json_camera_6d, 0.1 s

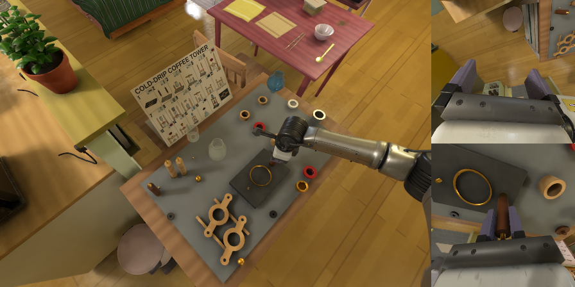R 228 45 782, 0 45 89, 31 -85 43, 23. L -525 141 230, 0 45 89, 97 -23 11, 94. Base. Head -15 63. Camera 839, 0 -45 -89
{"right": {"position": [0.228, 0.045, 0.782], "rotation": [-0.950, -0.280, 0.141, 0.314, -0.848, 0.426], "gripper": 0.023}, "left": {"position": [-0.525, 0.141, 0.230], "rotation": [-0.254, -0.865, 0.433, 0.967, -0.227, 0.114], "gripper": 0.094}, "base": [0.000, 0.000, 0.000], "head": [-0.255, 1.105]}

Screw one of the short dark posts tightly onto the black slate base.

{"right": {"position": [0.227, 0.045, 0.782], "rotation": [-0.941, -0.301, 0.152, 0.337, -0.841, 0.423], "gripper": 0.033}, "left": {"position": [-0.525, 0.141, 0.230], "rotation": [-0.254, -0.865, 0.433, 0.967, -0.227, 0.114], "gripper": 0.094}, "base": [0.000, 0.000, 0.000], "head": [-0.252, 1.105]}
